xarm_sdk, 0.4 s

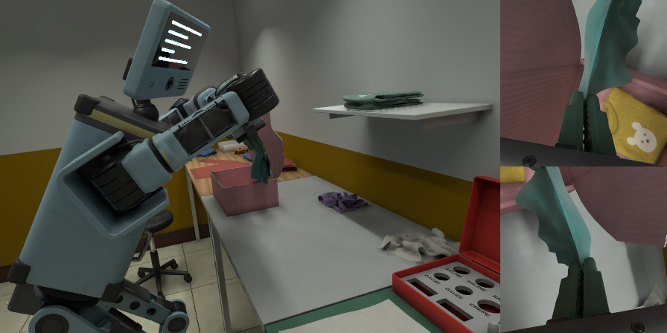R 488 88 257, 46 9 -88, 89 -7 46, 3. L 487 196 256, 47 -8 -88, -88 -3 -47, 4. Base. Camera 153 -942 466, 26 94 -24, 95 -29 -10
right.set_servo_cartesian([488.2, 88.1, 257.2, 152.7, -6.4, 89.0])
right.set_gripper_position(22)
left.set_servo_cartesian([486.5, 195.8, 255.7, -152.1, -5.0, -90.4])
left.set_gripper_position(28)
base.move(0.0, 0.0, 0.0)

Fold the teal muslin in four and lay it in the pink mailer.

right.set_servo_cartesian([488.7, 88.0, 256.7, 152.8, -6.4, 89.0])
right.set_gripper_position(39)
left.set_servo_cartesian([487.2, 196.1, 255.3, -152.2, -5.0, -90.4])
left.set_gripper_position(42)
base.move(0.8, 66.8, -0.1)
